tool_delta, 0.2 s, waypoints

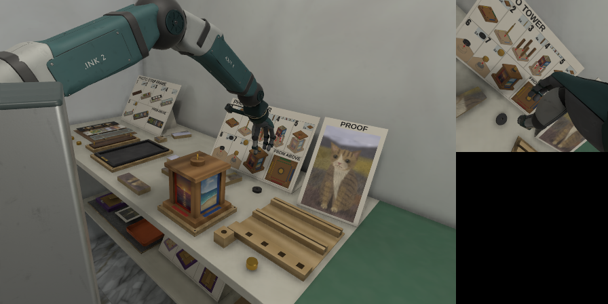R 134 369 918, -1 100 -1, 65 1 76, 47, tips 15 16 124, 21 78 125, 4 78 125. Base. Camera 535, 2 39 92, 100 -5 0

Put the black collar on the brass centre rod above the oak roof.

R500501553499500500501t500499501i500501500m500499501
